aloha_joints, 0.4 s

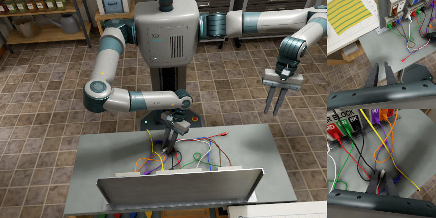R joints 93 10 -108 113 70 -95 147, 543 -36 20, 34 -30 -89, -66 -75 0, 22. L joints 126 73 -110 122 98 -81 28, 527 390 226, 29 -11 -95, -34 -94 0, 22. Torso joints 687. Base. Camera 1130 -25 1002, -64 -1 -77, 4 100 -5
[2.196, 1.277, -1.918, 2.122, 1.707, -1.417, 0.484, 0.17, 1.621, 0.166, -1.884, 1.979, 1.226, -1.666, 2.562, 0.17, 0.687, 0.000, 0.000, 0.000]

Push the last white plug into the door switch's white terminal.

[2.196, 1.277, -1.918, 2.122, 1.707, -1.416, 0.484, 0.17, 1.631, 0.168, -1.875, 1.984, 1.239, -1.672, 2.560, 0.00, 0.687, 0.000, 0.000, 0.000]
